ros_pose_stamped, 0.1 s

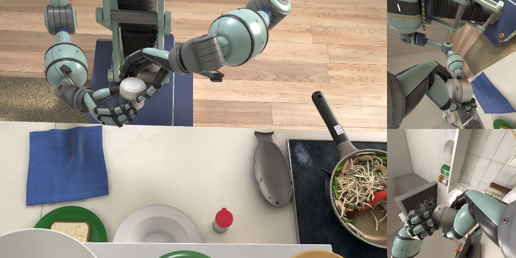R 612 34 231, -13 93 35, 95 1 33, 55, tips 16 13 124, 22 83 125, 5 83 126, -12 77 122. L 600 49 263, 47 -65 -59, 87 43 22, 56, tips 16 -11 124, 22 -82 125, 5 -82 125, -12 -76 122. Camera 1122 124 1112, -44 7 -90, 0 100 7
right_pose: {position: {x: 0.6117, y: 0.0343, z: 0.2311}, orientation: {x: -0.292, y: -0.488, z: -0.642, w: 0.515}}
right_gripper: {position: 0.0550}
right_thumb: {thumb_x: 0.0158, thumb_y: 0.0130, thumb_z: 0.1243}
right_index: {index_x: 0.0217, index_y: 0.0830, index_z: 0.1253}
right_middle: {middle_x: 0.0050, middle_y: 0.0830, middle_z: 0.1255}
right_ring: {ring_x: -0.0123, ring_y: 0.0765, ring_z: 0.1217}
left_pose: {position: {x: 0.6003, y: 0.0488, z: 0.2627}, orientation: {x: 0.512, y: 0.731, z: -0.148, w: 0.426}}
left_gripper: {position: 0.0557}
left_thumb: {thumb_x: 0.0158, thumb_y: -0.0113, thumb_z: 0.1242}
left_index: {index_x: 0.0216, index_y: -0.0820, index_z: 0.1253}
left_middle: {middle_x: 0.0045, middle_y: -0.0822, middle_z: 0.1255}
left_ring: {ring_x: -0.0124, ring_y: -0.0764, ring_z: 0.1218}

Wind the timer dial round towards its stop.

right_pose: {position: {x: 0.6117, y: 0.0342, z: 0.2307}, orientation: {x: -0.293, y: -0.489, z: -0.641, w: 0.515}}
right_gripper: {position: 0.0401}
right_thumb: {thumb_x: 0.0183, thumb_y: 0.0479, thumb_z: 0.1154}
right_index: {index_x: 0.0204, index_y: 0.0611, index_z: 0.1215}
right_middle: {middle_x: 0.0046, middle_y: 0.0707, middle_z: 0.1233}
right_ring: {ring_x: -0.0123, ring_y: 0.0763, ring_z: 0.1216}
left_pose: {position: {x: 0.5995, y: 0.0487, z: 0.2640}, orientation: {x: 0.509, y: 0.733, z: -0.147, w: 0.427}}
left_gripper: {position: 0.0411}
left_thumb: {thumb_x: 0.0148, thumb_y: -0.0233, thumb_z: 0.1232}
left_index: {index_x: 0.0206, index_y: -0.0750, index_z: 0.1243}
left_middle: {middle_x: 0.0046, middle_y: -0.0782, middle_z: 0.1245}
left_ring: {ring_x: -0.0124, ring_y: -0.0771, ring_z: 0.1218}
